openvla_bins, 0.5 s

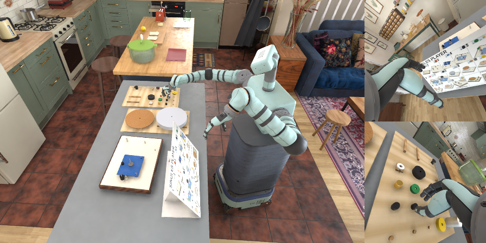R -125 -199 1749, -1 73 68, -77 -44 46, 25, tips 13 21 104, 20 58 105, 5 58 105. L 146 49 980, -1 73 68, 92 -26 29, 81, tips 13 10 103, 18 -89 104, 3 -90 105. Base. Camera 1089, 1 -74 -68

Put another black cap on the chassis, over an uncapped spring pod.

128 136 135 128 127 128 78 128 128 128 128 128 128 128 128 128 128 128 128 128 128 128 255 128 128 128 128 128 128 128 128 128 128 128 128
